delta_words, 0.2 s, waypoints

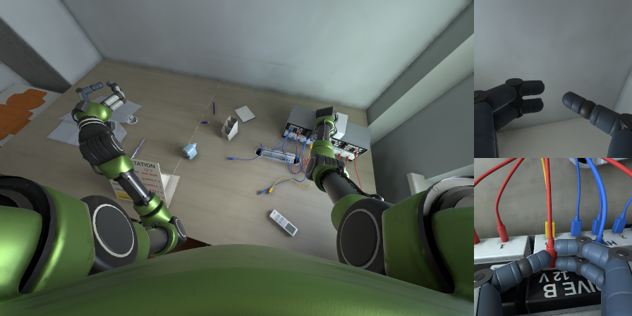R 486 808 552, -5 99 14, -93 -10 36, 3, tips 0 -10 126, 12 10 130, -12 9 131. L -422 341 455, 9 -13 99, -99 -11 8, 20, tips 0 19 129, 12 -18 130, -12 -18 130. Base. Head 0 62. Camera 1656, 0 88 47, 100 0 0

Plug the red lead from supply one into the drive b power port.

R left 2 up 1 near 4 tipaway 0 close 3t500512492i500489494m500490493 L right 2 away 2 tipaway 0t500500500i500500500m500500500 B500500500 E495500
